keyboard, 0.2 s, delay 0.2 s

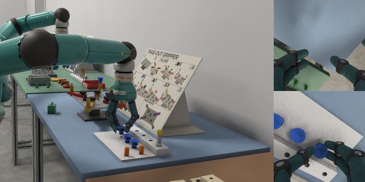R -32 324 1070, 0 100 0, -87 0 49, 18, tips 0 -18 146, 12 17 147, -12 17 147. L -353 212 1670, 0 100 0, -57 0 -82, 41, tips 0 30 145, 12 -29 146, -12 -29 146. Base. Camera 1217, 1 19 98, 100 -5 0

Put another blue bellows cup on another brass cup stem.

R> a21 r22 w34 x15 L> x1
